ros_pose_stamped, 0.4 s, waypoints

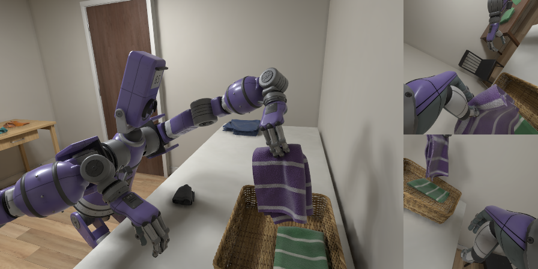R 458 -298 967, 17 0 -99, 99 0 17, 47, tips 15 16 124, 21 77 125, 4 78 125, -12 78 121. L 679 1 1132, 34 -9 -94, 3 100 -8, 8, tips 17 -28 126, 21 -52 126, 5 -51 127, -12 -49 120. Base. Camera 825 -654 1393, -49 82 -30, 87 50 -5
right_pose: {position: {x: 0.4581, y: -0.2977, z: 0.9673}, orientation: {x: 0.703, y: 0.706, z: 0.059, w: 0.061}}
right_gripper: {position: 0.0469}
right_thumb: {thumb_x: 0.0148, thumb_y: 0.0156, thumb_z: 0.1241}
right_index: {index_x: 0.0208, index_y: 0.0773, index_z: 0.1251}
right_middle: {middle_x: 0.0043, middle_y: 0.0777, middle_z: 0.1249}
right_ring: {ring_x: -0.0123, ring_y: 0.0780, ring_z: 0.1215}
left_pose: {position: {x: 0.6794, y: 0.0014, z: 1.1321}, orientation: {x: 0.006, y: 0.984, z: -0.043, w: 0.174}}
left_gripper: {position: 0.0081}
left_thumb: {thumb_x: 0.0167, thumb_y: -0.0284, thumb_z: 0.1260}
left_index: {index_x: 0.0215, index_y: -0.0521, index_z: 0.1262}
left_middle: {middle_x: 0.0050, middle_y: -0.0509, middle_z: 0.1273}
left_ring: {ring_x: -0.0118, ring_y: -0.0486, ring_z: 0.1199}
base: {forward: 0.0000, left: 0.0000, turn_left: 0.000}

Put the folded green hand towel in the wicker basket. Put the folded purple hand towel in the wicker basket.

right_gripper: {position: 0.0473}
right_thumb: {thumb_x: 0.0151, thumb_y: 0.0148, thumb_z: 0.1239}
right_index: {index_x: 0.0207, index_y: 0.0782, index_z: 0.1259}
right_middle: {middle_x: 0.0046, middle_y: 0.0780, middle_z: 0.1250}
right_ring: {ring_x: -0.0123, ring_y: 0.0781, ring_z: 0.1214}
left_pose: {position: {x: 0.6423, y: -0.1105, z: 1.0584}, orientation: {x: -0.083, y: 0.992, z: -0.037, w: 0.090}}
left_gripper: {position: 0.0000}
left_thumb: {thumb_x: 0.0205, thumb_y: -0.0773, thumb_z: 0.1017}
left_index: {index_x: 0.0181, index_y: -0.0248, index_z: 0.1121}
left_middle: {middle_x: 0.0051, middle_y: -0.0349, middle_z: 0.1182}
left_ring: {ring_x: -0.0113, ring_y: -0.0459, ring_z: 0.1188}
